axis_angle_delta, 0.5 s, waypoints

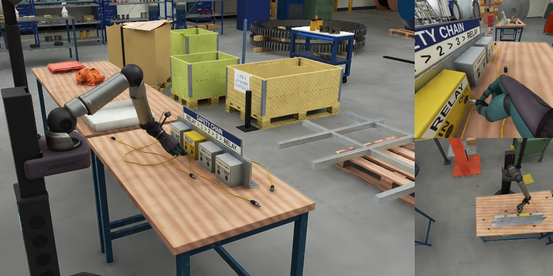R 639 92 45, 64 1 -77, 2 -100 0, 3, tips 15 34 124, 16 58 125, 7 45 63, -10 43 56, -22 42 51. Base. Camera -187 -1751 915, 43 83 -37, 89 -46 0

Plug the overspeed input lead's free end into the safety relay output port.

position: 1.3 0.0 0.0; gripper: 0.0; thumb: 0.1 0.9 -0.2; index: 0.1 -0.8 -0.3; ring: 0.0 0.0 0.0; little: 0.0 0.0 0.0
base: 0.0 0.0 0.0
